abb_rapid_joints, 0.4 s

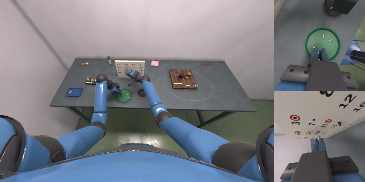R joints -19 29 64 47 -36 20, 719 106 106, 64 68 -36, 0 -47 -88, 4. L joints 4 16 94 25 -103 -69, 554 155 45, 12 -41 -91, -96 -29 0, 14. Torso joints 695. Camera 101 2 759, 55 2 -83, 3 -100 0
T_ROB_R: MoveAbsJ [-19.0,28.6,64.2,47.0,-36.1,19.6], vmax, fine, tool0;
T_ROB_R: g_MoveTo 3.7;
T_ROB_L: MoveAbsJ [3.9,16.3,94.1,25.1,-103.1,-69.3], vmax, fine, tool0;
T_ROB_L: g_MoveTo 13.7;
Set_torso [695.4];

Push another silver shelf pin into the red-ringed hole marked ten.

T_ROB_R: MoveAbsJ [-18.7,30.0,61.6,48.4,-35.5,17.9], vmax, fine, tool0;
T_ROB_R: g_MoveTo 0.0;
T_ROB_L: MoveAbsJ [3.9,15.6,92.3,24.9,-100.8,-70.4], vmax, fine, tool0;
